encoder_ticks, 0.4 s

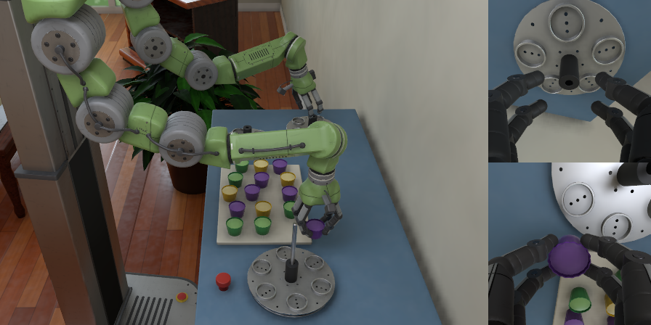R joints -5 15 41 41 139 120 -53, 589 -149 96, 0 0 -100, -95 -30 0, 23, tips 19 -19 146, 18 19 146, -18 21 147, -18 -21 146. L joints 28 10 28 64 149 99 61, 571 460 91, 30 17 -94, -49 87 0, 54, tips 19 35 147, 18 -35 147, -18 -34 147, -18 34 147. Torso joints 808. Base. Camera 518 -1054 919, -9 81 -58, 99 12 0
1987,2214,2518,2516,3634,3410,1446,23,19,-19,146,18,19,146,-18,21,147,-18,-21,146,2366,2166,2370,2771,3745,3172,2740,54,19,35,147,18,-35,147,-18,-34,147,-18,34,147,808,0,0,2048

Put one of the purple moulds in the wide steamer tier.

2097,2301,2471,2434,3668,3343,1204,8,19,-10,143,18,7,142,-18,7,142,-18,-9,142,2367,2162,2372,2775,3745,3174,2738,53,19,35,147,18,-35,147,-18,-34,147,-18,34,147,808,0,0,2048
